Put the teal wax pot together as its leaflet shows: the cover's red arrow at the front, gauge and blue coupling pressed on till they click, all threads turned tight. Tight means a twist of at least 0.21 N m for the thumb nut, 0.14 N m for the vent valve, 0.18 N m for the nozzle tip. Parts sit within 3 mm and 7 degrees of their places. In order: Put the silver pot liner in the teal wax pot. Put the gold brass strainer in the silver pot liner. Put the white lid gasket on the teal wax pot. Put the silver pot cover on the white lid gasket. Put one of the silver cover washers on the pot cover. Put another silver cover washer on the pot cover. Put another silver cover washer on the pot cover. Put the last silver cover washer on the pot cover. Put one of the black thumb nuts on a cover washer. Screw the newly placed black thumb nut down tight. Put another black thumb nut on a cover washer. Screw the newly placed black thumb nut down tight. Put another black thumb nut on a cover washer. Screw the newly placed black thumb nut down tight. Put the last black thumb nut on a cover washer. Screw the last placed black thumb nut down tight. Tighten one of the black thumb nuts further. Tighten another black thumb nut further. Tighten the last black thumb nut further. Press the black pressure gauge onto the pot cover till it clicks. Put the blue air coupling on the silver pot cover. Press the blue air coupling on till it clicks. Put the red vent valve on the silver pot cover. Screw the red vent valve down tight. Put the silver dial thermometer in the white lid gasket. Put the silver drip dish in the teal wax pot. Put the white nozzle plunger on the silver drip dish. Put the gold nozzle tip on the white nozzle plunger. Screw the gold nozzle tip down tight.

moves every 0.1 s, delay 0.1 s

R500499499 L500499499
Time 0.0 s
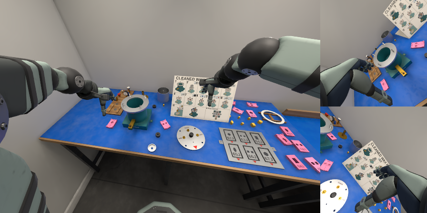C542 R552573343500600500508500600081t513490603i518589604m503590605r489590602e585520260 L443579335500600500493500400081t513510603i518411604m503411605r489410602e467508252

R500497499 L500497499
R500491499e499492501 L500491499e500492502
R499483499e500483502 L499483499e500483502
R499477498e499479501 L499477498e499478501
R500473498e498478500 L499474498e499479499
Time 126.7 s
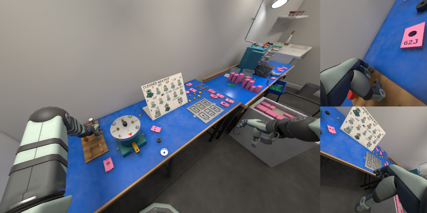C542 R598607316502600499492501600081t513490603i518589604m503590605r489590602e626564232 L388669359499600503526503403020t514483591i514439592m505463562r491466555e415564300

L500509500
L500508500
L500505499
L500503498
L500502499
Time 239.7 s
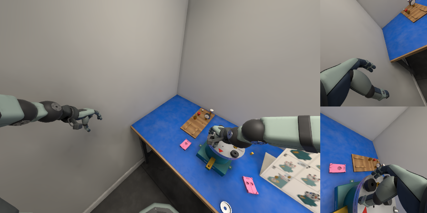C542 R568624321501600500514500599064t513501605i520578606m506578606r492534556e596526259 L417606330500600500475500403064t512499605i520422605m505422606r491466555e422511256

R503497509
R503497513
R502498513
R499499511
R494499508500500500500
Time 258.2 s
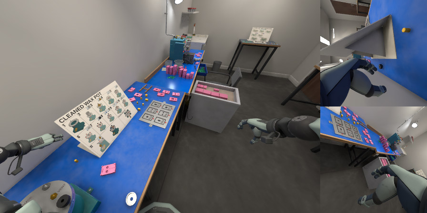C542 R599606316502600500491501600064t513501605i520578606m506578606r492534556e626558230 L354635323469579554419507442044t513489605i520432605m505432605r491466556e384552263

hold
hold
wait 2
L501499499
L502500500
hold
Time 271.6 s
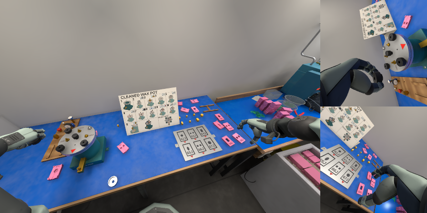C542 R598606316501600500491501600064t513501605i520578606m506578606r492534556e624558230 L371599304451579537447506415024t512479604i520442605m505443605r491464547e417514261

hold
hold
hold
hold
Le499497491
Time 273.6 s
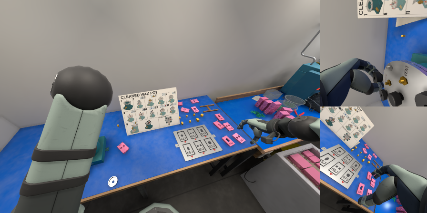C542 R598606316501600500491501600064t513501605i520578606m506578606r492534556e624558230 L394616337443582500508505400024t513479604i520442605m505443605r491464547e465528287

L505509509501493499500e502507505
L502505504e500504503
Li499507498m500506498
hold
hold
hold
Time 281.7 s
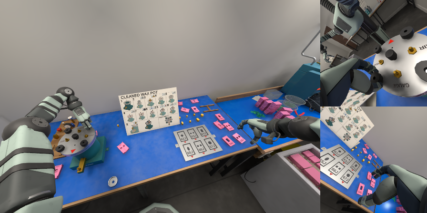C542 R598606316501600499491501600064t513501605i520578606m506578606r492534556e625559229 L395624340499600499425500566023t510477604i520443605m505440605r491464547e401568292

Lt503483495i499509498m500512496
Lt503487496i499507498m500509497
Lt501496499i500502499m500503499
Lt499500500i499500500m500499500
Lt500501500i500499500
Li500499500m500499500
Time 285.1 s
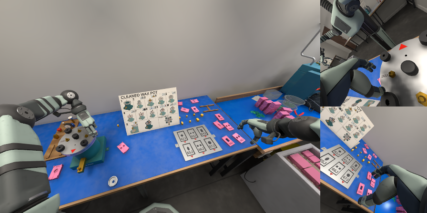C542 R598606316501600500491500600064t513501605i520578606m506578606r492534556e625559230 L405623331499600500425500566053t511488604i520423605m505422606r491466555e403553289

L489502506t504512500
L492501509t500514499
L497501511t496514499
L502500511t494512499
L507499509t493509499
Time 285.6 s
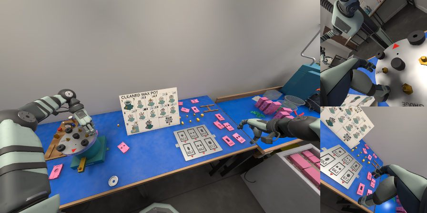C542 R598606316502600500491501600064t513501605i520578606m506578606r492534556e625558230 L401624335499600499425500566061t521497605i520423605m505422606r491466555e402558290

L511499506t492504499
L512499501t490500499
L513499497t491496500
L511499492t492493500
L508499488t496491501
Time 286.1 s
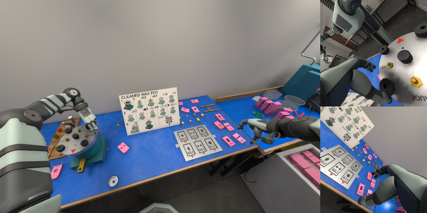C542 R598606316502600499491501600064t513501605i520578606m506578606r492534556e626558229 L406624337499600499425500566073t512508603i520423605m505422606r491466555e404557291

L503498486t501491501
L498499485t505492501
L492500488t508494501
L488500492t511496501
L485501496t513501501
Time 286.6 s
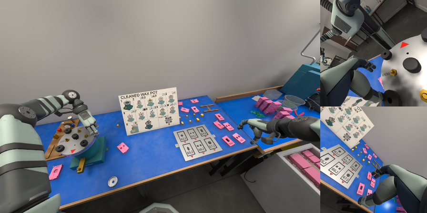C542 R598606316501600500491500600064t513501605i520578606m506578606r492534556e625559230 L406623332499600500425500567059t502495603i520423605m505422606r491466555e404552289

L485502500t514506501
L486502505t513512501
L489503510t508517501
L495503512t502519500
L502501512t497516499
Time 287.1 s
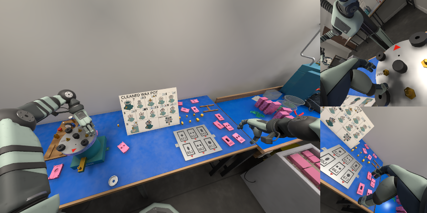C542 R598606316501600500491500600064t513501605i520578606m506578606r492534556e625558231 L401623334499600499425500566055t522490604i520423605m505422606r491466555e402557290

L507499509t496511499
L510499504t495506499
L512498499t494501500
L512499495t493497500
L510500492t492493501
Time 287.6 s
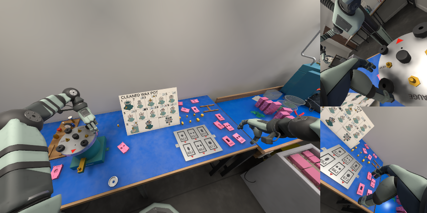C542 R598606316502600500491501600064t513501605i520578606m506578606r492534556e625559230 L404624337499600499425500566075t518510603i520423605m505422606r491466555e404558291

L507500488t495489501
L503499485t500488501
L498499485t504489501
L493500487t508492501
L488501490t511495502
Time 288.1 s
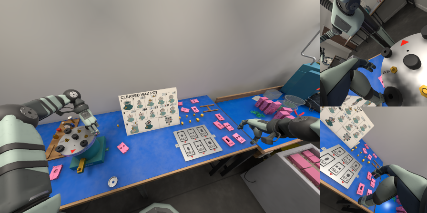C542 R598606316501600500491501600064t513501605i520578606m506578606r492534556e625559229 L407624333499600500426500567064t503499603i520423605m505422606r491466555e404553290

L485501495t514499502
L483502499t515505502
L485502504t514511501
L489503509t509516500
L496502512t502517499
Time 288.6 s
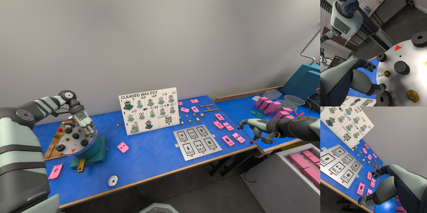C542 R598606316501600500491500600064t513501605i520578606m506578606r492534556e625558231 L401623333499600500425500566051t518486605i520423605m505422606r491466555e401555290

L502501512t498515499
L507499508t497510499
L511498504t493505499
L512498499t495501500
L511499496t494496500
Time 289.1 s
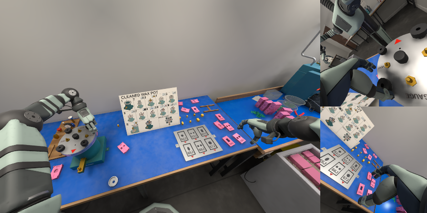C542 R598606316502600499491501600064t513501605i520578606m506578606r492534556e625558230 L403624337499600499425500566072t521508603i520423605m505422606r491466555e403559291

L510500492t492492501
L508500487t493489501
L504499484t498488501
L499499484t503489501
L492500487t507492501
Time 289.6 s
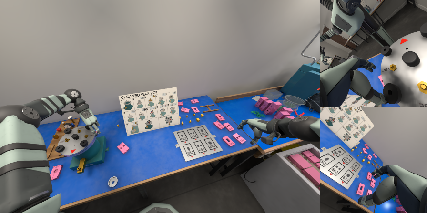C542 R598606316501600499491501600064t513501605i520578606m506578606r492534556e625559229 L407624334499600500425500567067t505502603i520423605m505422606r491466555e405554290

L487501490t510495501
L485501495t512500501
L485502500t512506501
L487502505t510512501
L490502509t506516500
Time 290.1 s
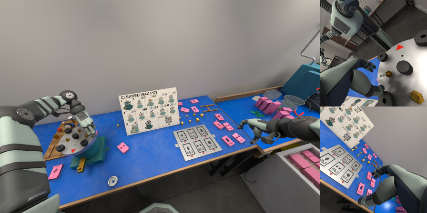C542 R598606316501600500491500600064t513501605i520578606m506578606r492534556e624559230 L403624332499600500425499567049t513485604i520423605m505422606r491466555e402554290

L495502512t500518500
L501501512t496517499
L507500509t495513499
L511500505t494507499
L512499499t492502500
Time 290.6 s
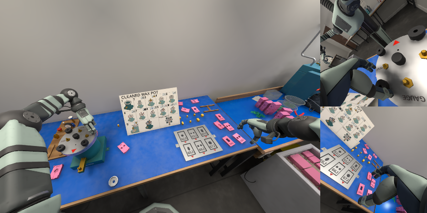C542 R599606316502600499491501600064t513501605i520578606m506578606r492534556e626558230 L402624337499600499425500566070t520505604i520423605m505422606r491466555e403559291

L511498495t492497500
L512493495t491493501
L509490496t494489501
L496490500t497488501
L481494504t501492501
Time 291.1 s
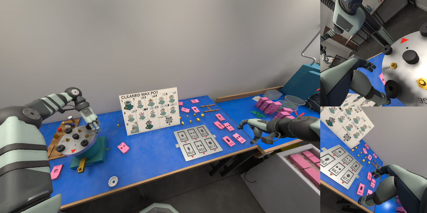C542 R598606316502600500491501600064t513501605i520578606m506578606r492534556e626559229 L408622337499600499425500566070t510506603i520423605m505422606r491466555e405555290

L472499507t503497501
L472500508
L483499504
L495499500500500500500
hold
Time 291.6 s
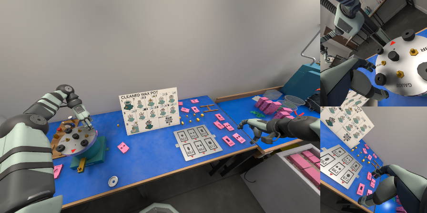C542 R599606316502600500491501600064t513501605i520578606m506578606r492534556e626558230 L396621341499600499425500566064t512499605i520423605m505422606r491466555e403565292

hold
L501499498
hold
L500500498500488500500t500497500i499504500m500503500
L501499498500467500500t500494500i499507500m500507500
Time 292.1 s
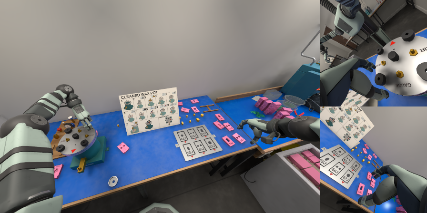C542 R598606316501600500491501600064t513501605i520578606m506578606r492534556e625559230 L396621341499600499425500566064t512499605i520423605m505422606r491466555e403565292

L501498497500454500500t500491500i500510500m500510500
L501498497500450500500t500490500i500505500m500507500
L501499498500449500500t500496500i500505500m500505500
L502499499501450500500t500497500i500503500m500504500e498459471
L502498499501449500500t501498500
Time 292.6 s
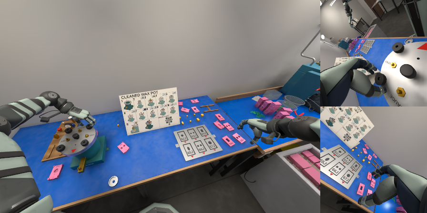C542 R598606316502600500491500600064t513501605i520578606m506578606r492534556e626559230 L397621340500600499400500491045t512489605i520432605m505432606r491466555e396550280

L501498498500450501500t501484498i499508499m500508498r500500498
L500499499500450501500t500499500i500501500m500501500r501500500
L500499500501450500500t500501500m500499500
L500499500501450500500r500500501
L500499500501450501500
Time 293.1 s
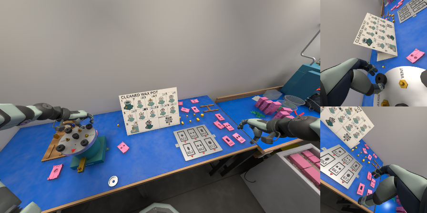C542 R598606316502600500491501600064t513501605i520578606m506578606r492534556e625558230 L397620340501600500453500412035t513484604i520437605m505437605r492466555e399531265

L501500500501462501500t500501500
L501503500501482501500
L500506500
L499507500
L499506499
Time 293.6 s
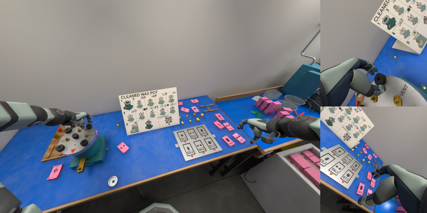C542 R598606316501600500491501600064t513501605i520578606m506578606r492534556e625558230 L396622341499600501507501400039t513487605i520435605m505435605r491466555e405525265

hold
hold
L500499499
hold
hold
